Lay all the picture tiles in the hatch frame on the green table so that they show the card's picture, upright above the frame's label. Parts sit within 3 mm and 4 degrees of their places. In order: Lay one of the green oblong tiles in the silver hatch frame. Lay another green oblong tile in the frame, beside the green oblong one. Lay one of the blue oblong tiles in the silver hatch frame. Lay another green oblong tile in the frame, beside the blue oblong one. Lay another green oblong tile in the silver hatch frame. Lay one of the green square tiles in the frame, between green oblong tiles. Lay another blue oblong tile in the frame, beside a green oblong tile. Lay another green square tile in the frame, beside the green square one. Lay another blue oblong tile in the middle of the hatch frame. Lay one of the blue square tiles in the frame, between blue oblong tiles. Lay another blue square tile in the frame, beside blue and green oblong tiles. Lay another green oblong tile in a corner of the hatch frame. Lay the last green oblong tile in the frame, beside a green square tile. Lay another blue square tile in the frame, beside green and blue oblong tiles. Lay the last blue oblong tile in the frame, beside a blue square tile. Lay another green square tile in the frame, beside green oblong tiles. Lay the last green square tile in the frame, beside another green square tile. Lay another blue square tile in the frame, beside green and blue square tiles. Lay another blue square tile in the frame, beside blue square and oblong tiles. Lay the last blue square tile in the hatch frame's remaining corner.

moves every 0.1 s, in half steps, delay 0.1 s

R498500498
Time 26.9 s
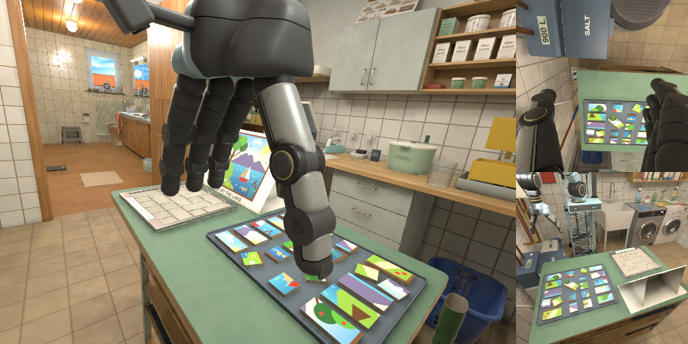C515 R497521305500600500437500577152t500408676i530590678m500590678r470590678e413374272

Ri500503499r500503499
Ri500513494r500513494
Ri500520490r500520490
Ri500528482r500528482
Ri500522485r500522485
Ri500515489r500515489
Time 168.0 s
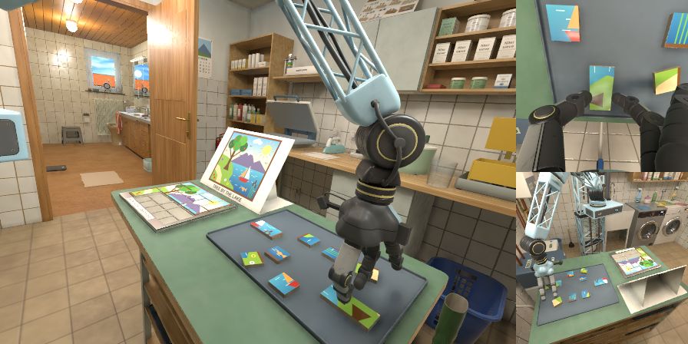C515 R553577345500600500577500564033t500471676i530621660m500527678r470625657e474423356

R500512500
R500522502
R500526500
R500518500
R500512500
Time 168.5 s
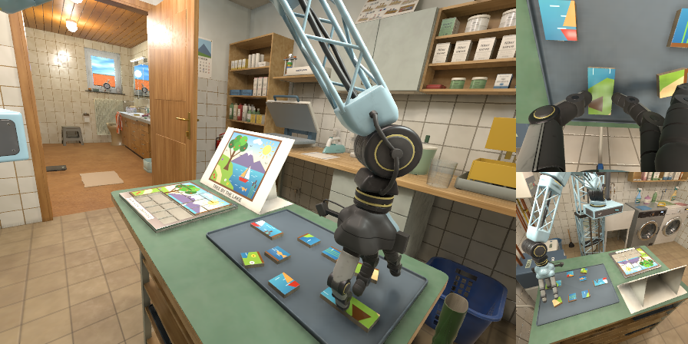C515 R553581345500600500577500563033t500471676i530621660m500527678r470625657e475426356

hold
R500504500
Rt500501500i500503497m500498500
Rt500505500m500495500
Rt500508500m500491500
Rt500511500m500500499
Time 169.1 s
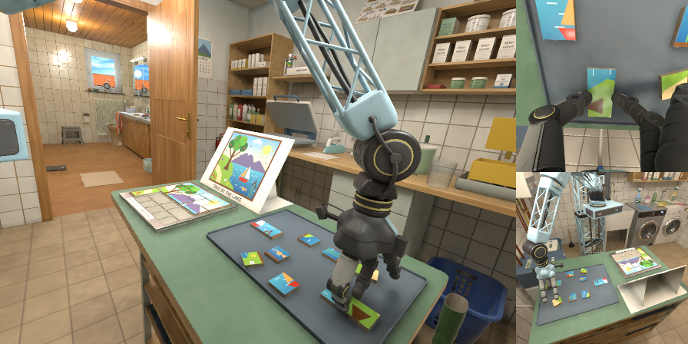C515 R553582345500600500577500563030t500472676i530620661m500526678r470625657e476427356

Rt500502499m500494498r500499501
Rt500504499i500501499m500490497r500494505
Rt500505497i500497503m500486496r500493506
Ri500493505r500492506
Ri500492506r500492506
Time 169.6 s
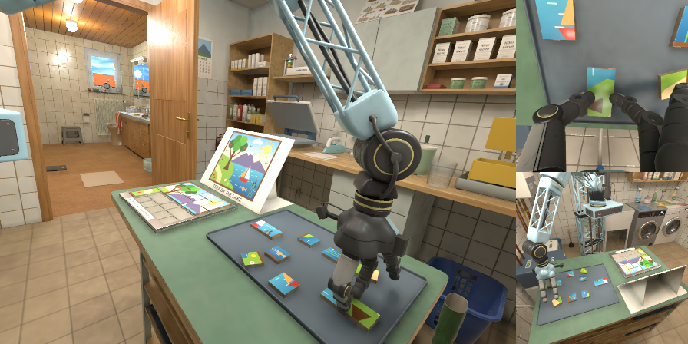C515 R553582346500600500577500564024t500475676i530618663m500523678r470619661e476427356

R498502500t500507498i500493505r500492506
Ri500492505r500492505
Ri500493504r500492505
R498496500i500494504r500492505
R498490500i500493504r500492505
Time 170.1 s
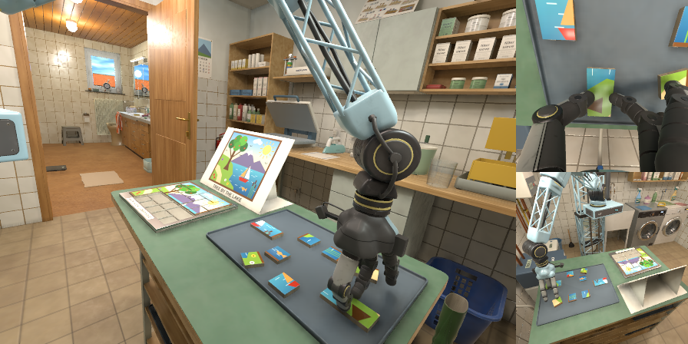C515 R553582346500600500577500563024t500475676i530606671m500522678r470608669e476427356

R500480500r500492505
R498472502500498500500i500497501r500491504
R486472511500490500500i500498501
R470478525500478500500i500498501r500495502
R451482541500466500500i500496502
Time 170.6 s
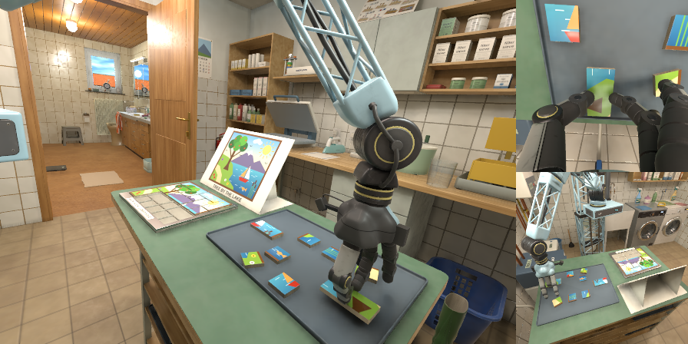C515 R551577347500600500574500568024t500475676i530600674m500522678r470596675e472421356

R437482552500456500500
R427486560500452500500
R423488563500450502500
R424490565500448502500
R424490565500446500500e469464525
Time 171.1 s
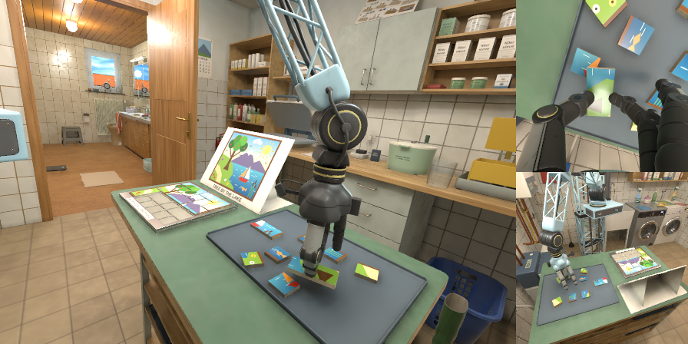C515 R533573362500600500539500592024t500475676i530597676m500522678r470594676e464409359

R422492566500448500500e469466527
R422494568500448502500
R423496563498448502500
R421496564500448502500
R422496566500448502500
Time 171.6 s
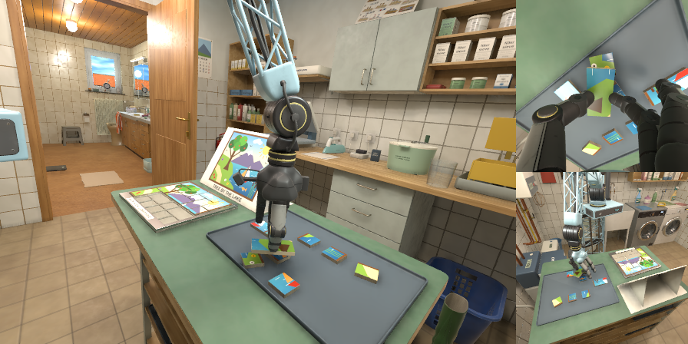C515 R512572380500600500490500599024t500475676i530597676m500522678r470594676e456400366

R421496564500448500500
R424498565500448500500
R422498566500448502500
R422498566500448502500
R423498563500450502500
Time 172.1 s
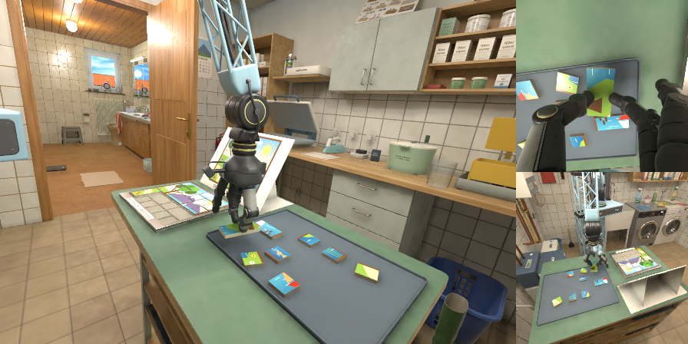C515 R491571397500600500443500582024t500475676i530597676m500522678r470594676e449396374

R424498565500450502500
R422500566500448500500
R422502566500448500500
R422502566502448502500
R423500563502448502500
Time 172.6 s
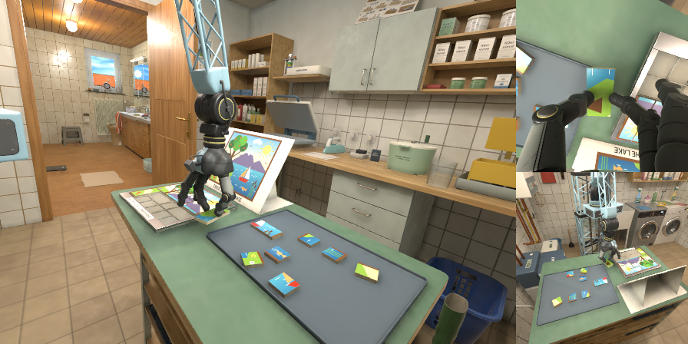C515 R470571415500600500411500546024t500475676i530597676m500522678r470594676e442394385

R423500563500448500500
R422502566500448500500
R422504566500448500500e465502555
R425504563500448502500e462502553
R424504565500448502500e465504548
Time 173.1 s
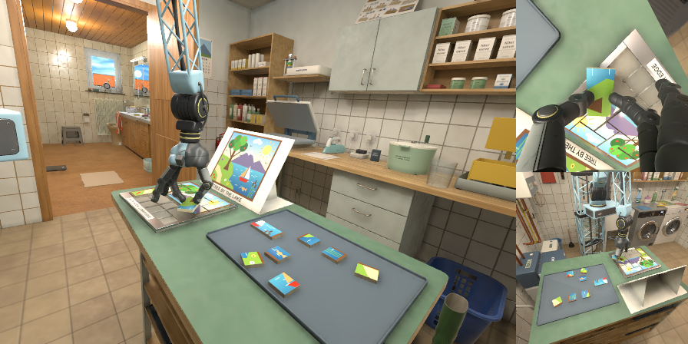C515 R449572433500600500400500498024t500475676i530597676m500522678r470594676e432393399

R422506566500448500500e469508545
R424506565502448500500
R423508563502448500500
R425510563500450500500
R436510554500456500500
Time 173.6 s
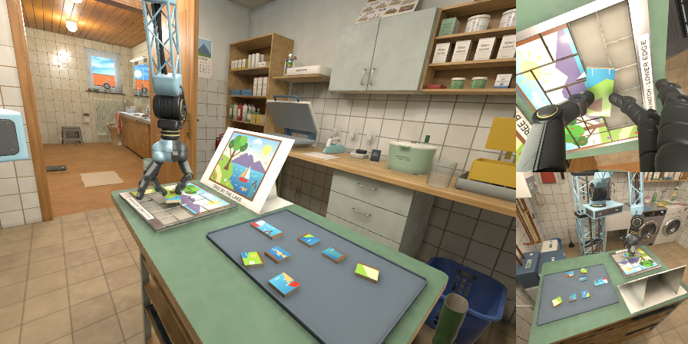C515 R428574450500600500413500451024t500475676i530597676m500522678r470594676e424396411

R452508543502466502500
R469506525502478502500
R481504514500486500500
R490502508
hold
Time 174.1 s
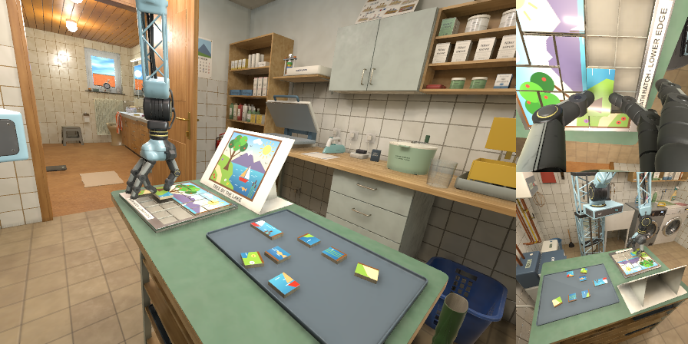C515 R418576459500600500428500431024t500475676i530597676m500522678r470594676e421399416

hold
hold
R500506500
R498512498
R498516498
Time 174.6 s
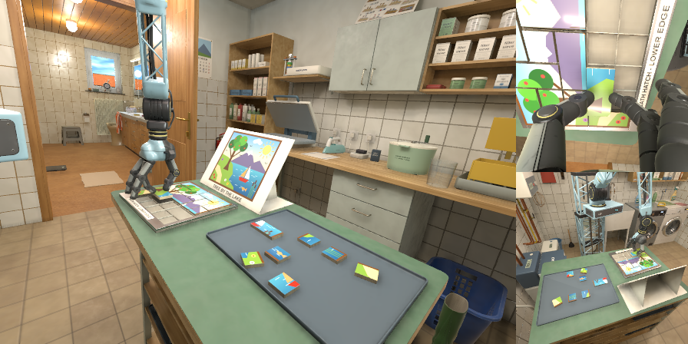C515 R417577459500600500427500431024t500475676i530597676m500522678r470594676e421400418

R500514498
R502510500
R502506500i500499500
R500504500500498500500t500505498i500507496m500492497r500508496
Rt500500499i500517490m500499499r500517491
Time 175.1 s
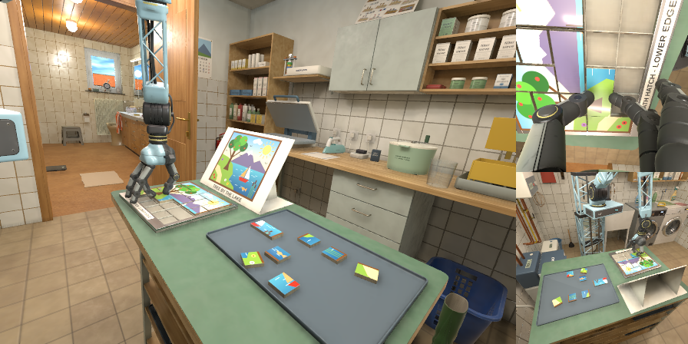C515 R417580459500600500427500431024t500475676i530596676m500522678r470595676e421402420

Rt500496500i500521488m500505500r500525484
Rt500496500i500519487r500517489
Ri500514489m500506501r500514490
Rm500503500r500508494
Rm500501500r500506495
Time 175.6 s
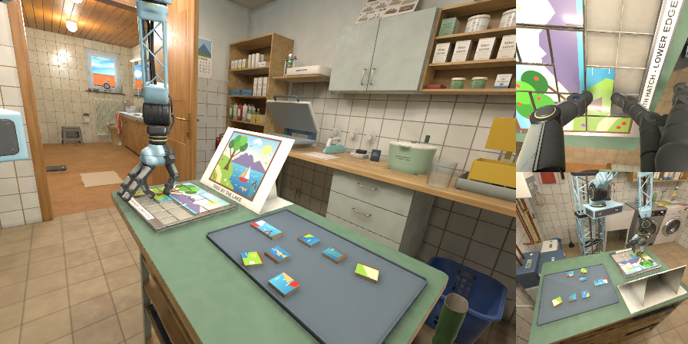C515 R417580459500600500428500431032t500471676i530621660m500527678r470621660e421402420

Ri500502498
hold
hold
R500490500
R503480497500502500500
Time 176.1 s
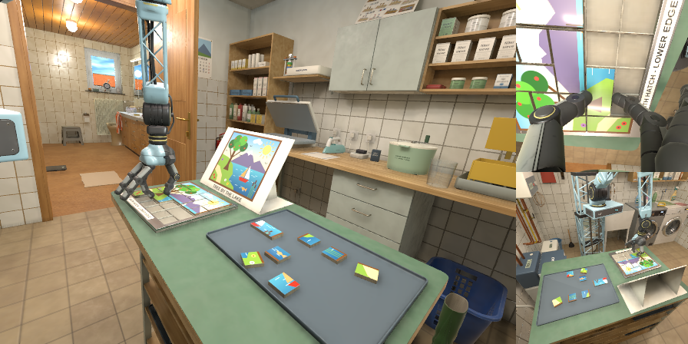C515 R417580459500600500428500431033t500471676i530624657m500527678r470625657e421401419

R519474482500510500500
R537472462500520500500
R561470440500530500500
R579472420500536500500
R592478411500540500500
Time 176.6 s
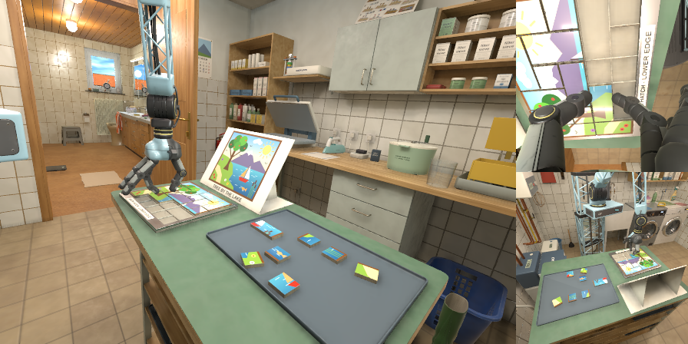C515 R430572447500600500415500447033t500471676i530624657m500527678r470625657e426394406

R593484409500542500500
R592488411500542500500
R589492410498540500500
R591494409498540500500
R594496411500540500500e538498431
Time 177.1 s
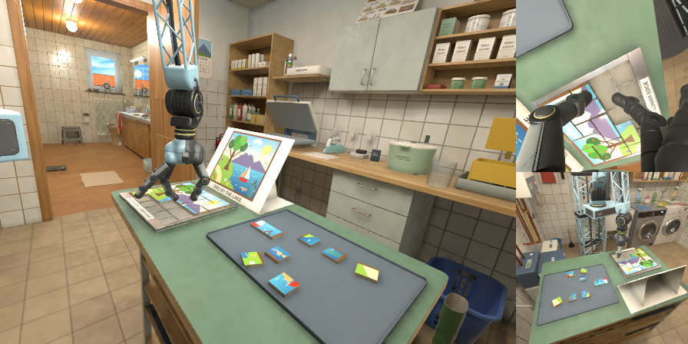C515 R455569422500600500401500483033t500471676i530624657m500527678r470625657e438391385

R594498411500542500500
R591500409500542500500
R593500409500540500500
R593502409500540498500
R592504411498540498500
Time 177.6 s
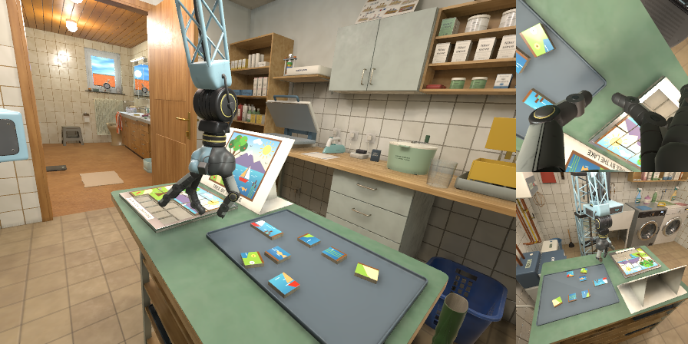C515 R480569397500600501402500522033t500471676i530624657m500527678r470625657e449393365

R590506411498540500500
R592508411500542500500
R593512409500542498500
R592514411500540498500
R588516414500540498500e532532456
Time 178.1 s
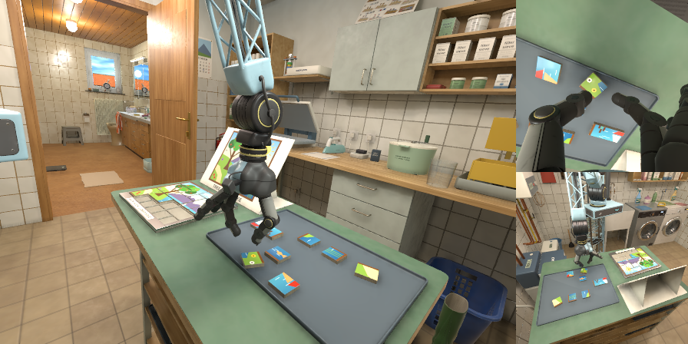C515 R505571373499600500418499557033t500471676i530624657m500527678r470625657e458399348

R581520419500536498500e530534467
R569522432500530498500
R549518453500522498500
R529512471500514498500
R512506489
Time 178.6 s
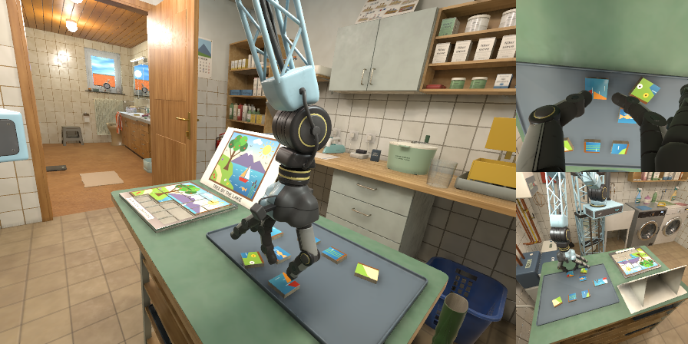C515 R521576357500600501435499576033t500471676i530624657m500527678r470625657e464407340

hold
R500498500498500500500
hold
R498500502500500500500
R498502500
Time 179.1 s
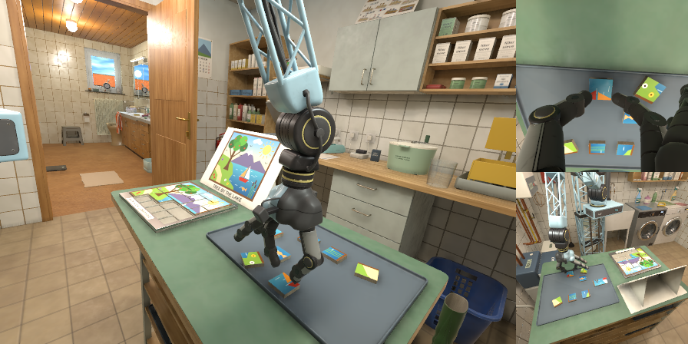C515 R521577357500600500436500577033t500471676i530624657m500527678r470625657e465408341

R500512498
R500522498
R500524498
R500520498
R498514500
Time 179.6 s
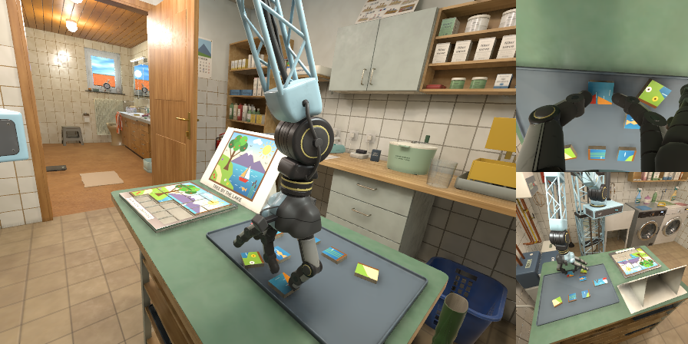C515 R521581357500600500436500577033t500471676i530624657m500527678r470625657e467411341

R500508500
R500502500
hold
Rt500503500m500497500
Rt500506500m500494500
Rt500510500m500491500
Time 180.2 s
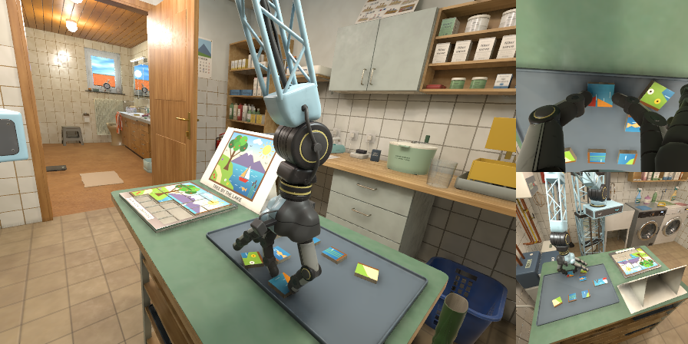C515 R521582357500600500436500577031t500472676i530624657m500526678r470625657e467411341

Rt500501500m500499500
Rt500503499i500498502m500494498r500497502
Rt500505498i500494505m500490497r500493506
Rt500507498i500493506m500487496r500493506
Ri500492506r500492506
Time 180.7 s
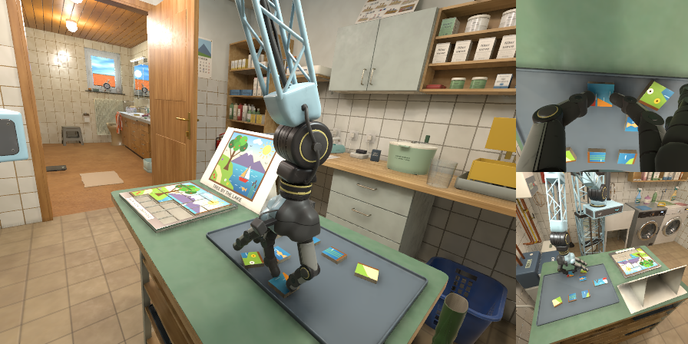C515 R521582357500600500436500577024t500476675i530621660m500523678r470621660e467411341

Ri500492506m500488496r500492506
Ri500492506r500492506
Ri500492505r500492505
Ri500492505r500492505
Ri500492505r500492505
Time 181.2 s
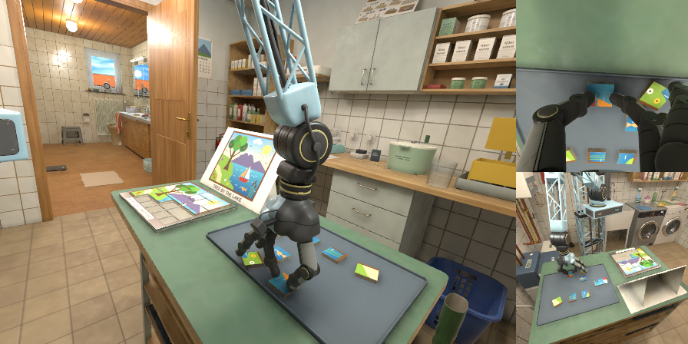C515 R521582357500600500436500577024t500476676i530609668m500523678r470609669e467411341

R500500500i500492505r500492505
R500494500i500492505r500492504
R500484500i500492504r500493503
R500474500
R493472506500502500500r500496502
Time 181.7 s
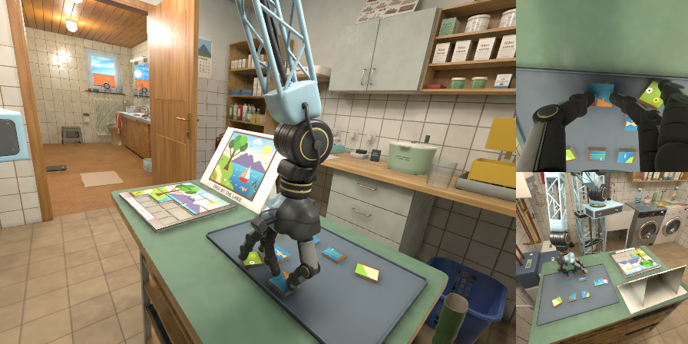C515 R521581357500600500436500577024t500475676i530599675m500523678r470598675e467410341

R481476518500510500500i500497501
R463478537500518500500
R444480555500526500500
R434482567500532500500
R427486573498534500500
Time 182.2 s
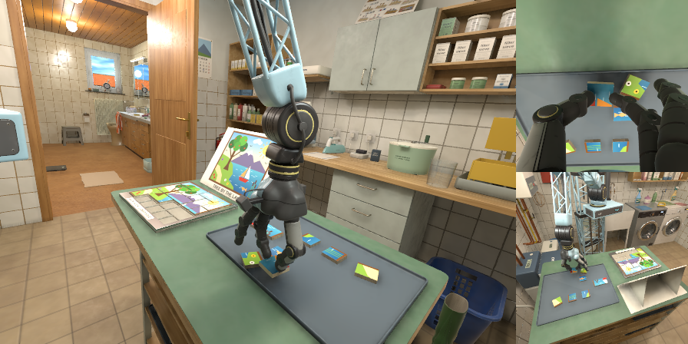C515 R512574366501600500449500586024t500475676i530594676m500522678r470594676e459401351

R426490573498534502500
R424492575500534502500
R426494575500536500500
R426494575500536500500
R426496577500534502500
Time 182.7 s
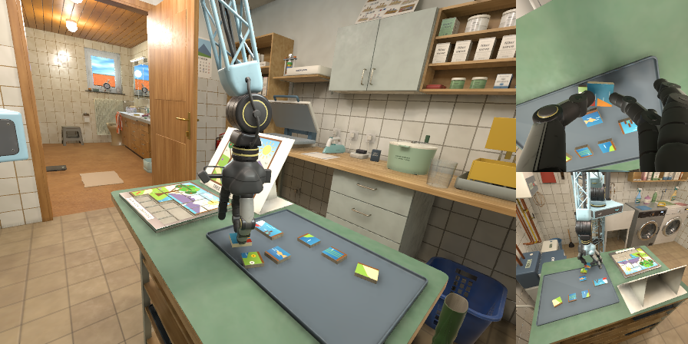C515 R492571386501600500480500598024t500475676i530594676m500522678r470594676e449395372

R426498573500534502500
R426498573500536502500
R424498575500536500500e446492581
R426500575500534500500e444494581
R426502575498534500500e444498575
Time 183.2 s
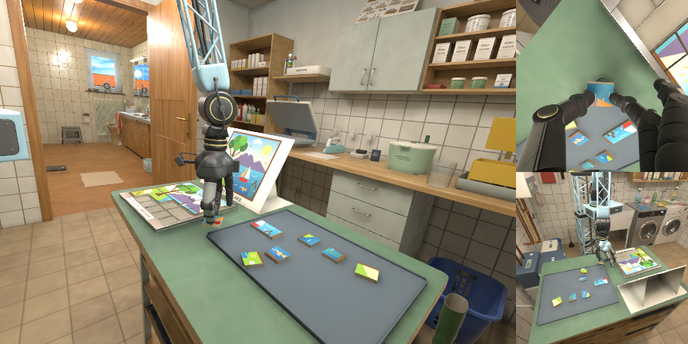C515 R472571406500600500513500599024t500475676i530594676m500522678r470594676e436392392

R426502573498534502500e445500569
R424504575500534502500
R426506575500536500500
R428506575500536500500
R426508575500534500500
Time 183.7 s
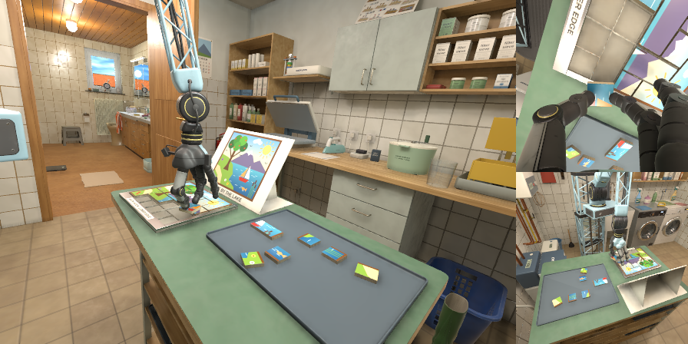C515 R454572424500600500542500591024t500475676i530594676m500522678r470594676e423392407

R426510573500534500500
R433512567500532500500
R446512554502526500500
R461512539502518500500
R474508524500512500500
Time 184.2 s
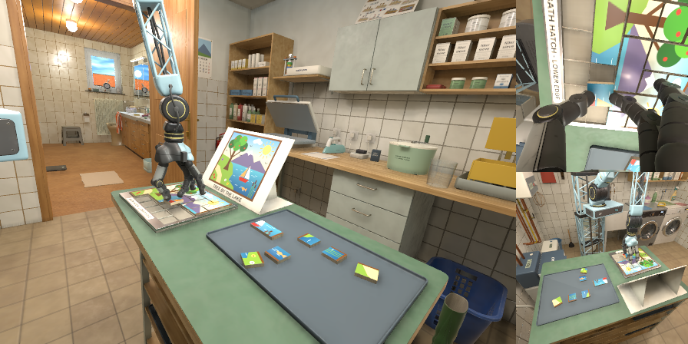C515 R434575444500600500569500572024t500475676i530594676m500522678r470594676e405396424

R486504513
hold
hold
hold
hold
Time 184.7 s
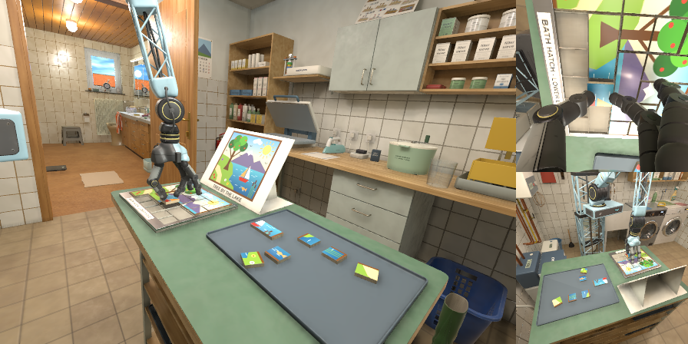C515 R432576446500600500572500570024t500475676i530594676m500522678r470594676e403397425

R500506500500502500500
R502514500
R502516502
R500514500
R500510500
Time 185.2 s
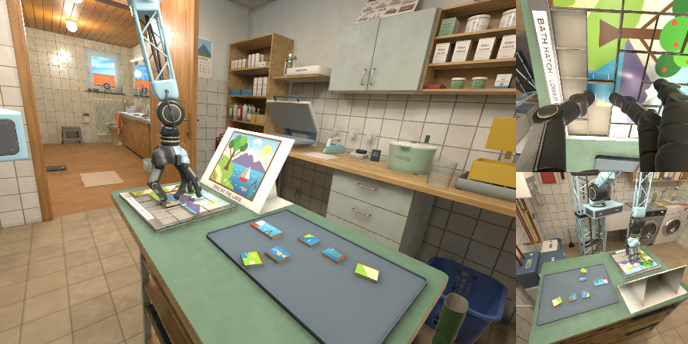C515 R432579446500600500572500569024t500475676i530594676m500522678r470594676e405399427

R500506500i500501500r500501500
Rt500505498i500508496m500492497r500508496
Rt500500499i500517491m500499499r500519490
Rt500496500i500522487m500504500r500522486
Rt500495500i500520487m500505500r500517489
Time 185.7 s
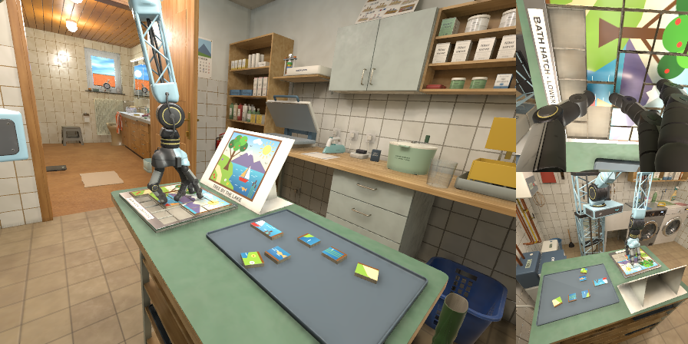C515 R432580446500600500572500569024t500475676i530605671m500522677r470607671e405400427

Ri500515488m500505501r500509493
Ri500509492r500507494
Rt500499500
Rr500505496
hold
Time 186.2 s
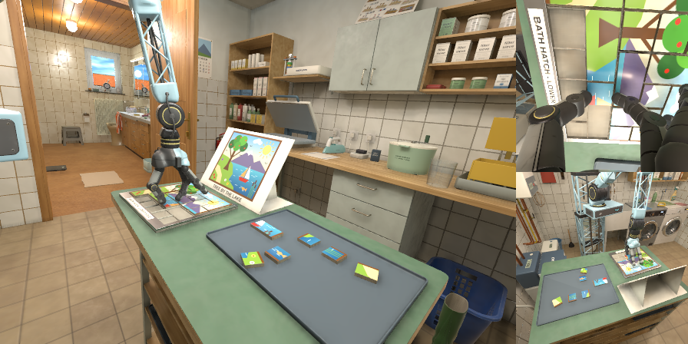C515 R432580446500600500572500569033t500471676i530624657m500527678r470618663e405400427

hold
R500492500r500505496
R501482496r500504496
R503474477r500503497
R512472452500502500500
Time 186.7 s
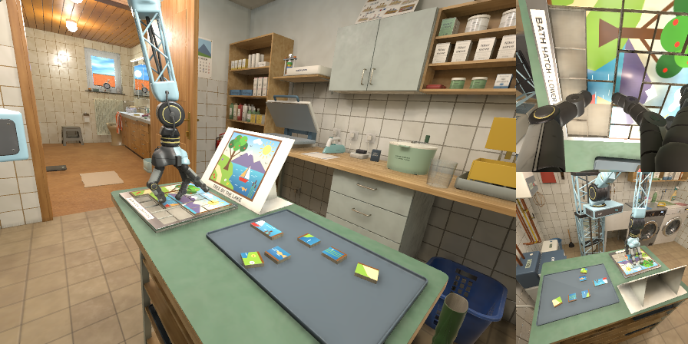C515 R432577446500600500572500569033t500471676i530624657m500527678r470624658e404397425

R540470430
R567468418500502500500
R587474420500502500500
R600480430500504502500e555492450
R606488441e553502462
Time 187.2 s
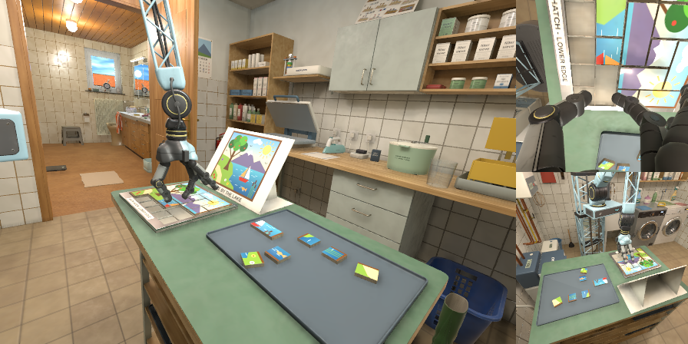C515 R448570427500600500573500568033t500471676i530624657m500527678r470625657e417391409

R612494448498502500500e555510468
R615498453498504498500e555518472
R616502461e557524478
R618506469e558530484
R622510476500502500500e557538488
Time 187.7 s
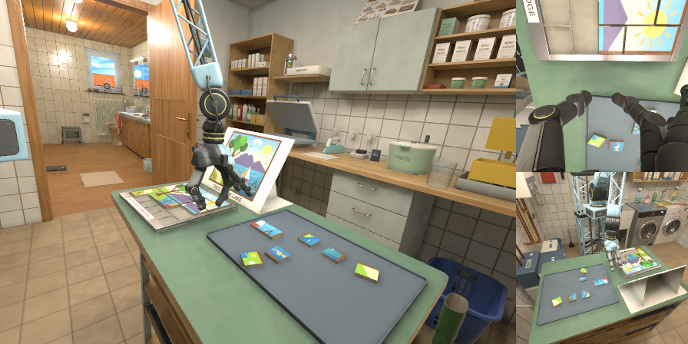C515 R479569414500600500575501566033t500471676i530624657m500527678r470625657e433396402

R621516484502504500500e558546494
R618520496e557552500
R606524508500502498500e550554506
R587526516500502498500e541554510
R559520518
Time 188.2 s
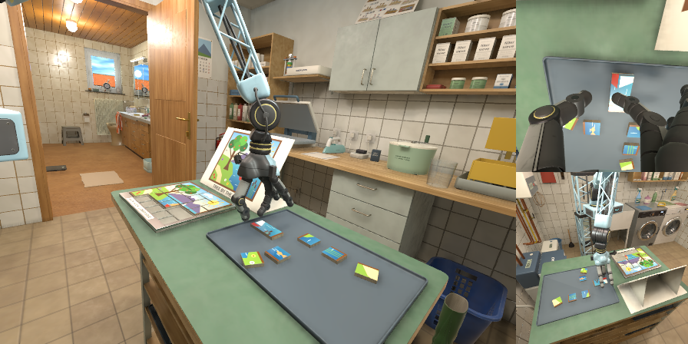C515 R510574413499600500576501565033t500471676i530624657m500527678r470625657e447410403

R534512515
R514506509
hold
hold
hold
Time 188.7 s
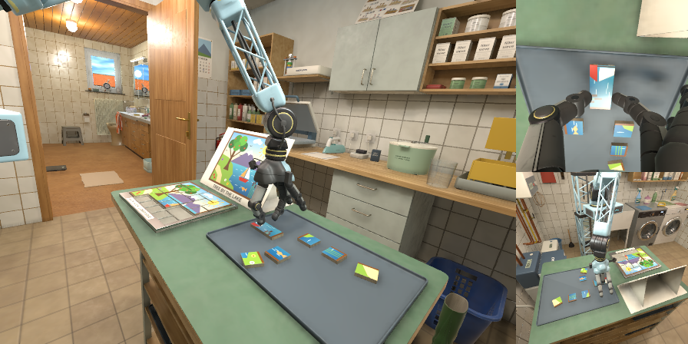C515 R516577415500600500577500564033t500471676i530624657m500527678r470625657e449414404

hold
R498512502
R499524504
R499526504500502500500
R500520502
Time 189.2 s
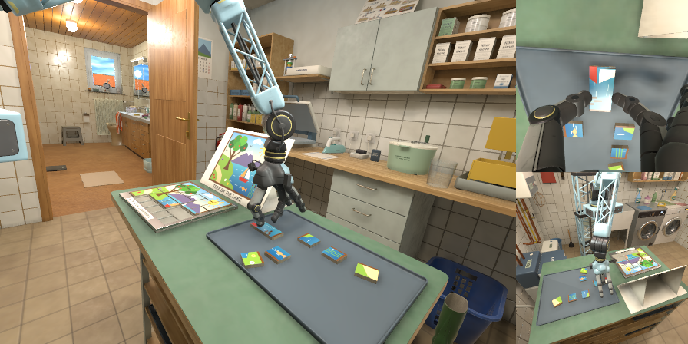C515 R516580416500600500577500564033t500471676i530624657m500527678r470625657e451416404

R498512500
R500508500
hold
hold
Rt500501500m500498500
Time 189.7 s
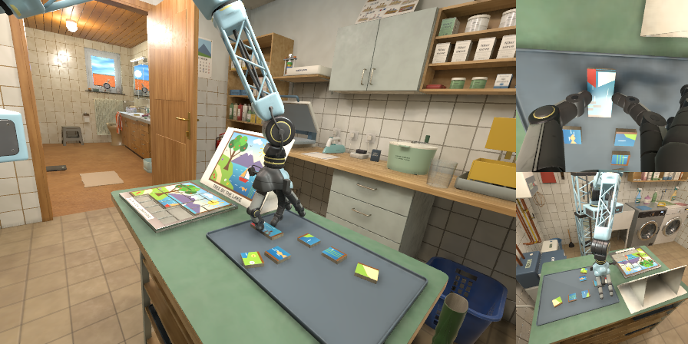C515 R516582416500600500577500564033t500471676i530624657m500527678r470625657e452418405

Rt500505500m500494500
Rt500508500m500491500
Rt500511500m500500499
Rt500503499i500499501m500494498r500499501
Rt500505498i500497503m500489496r500494505
Rt500505498i500494505m500487497r500493506
Ri500492506m500487497r500493506
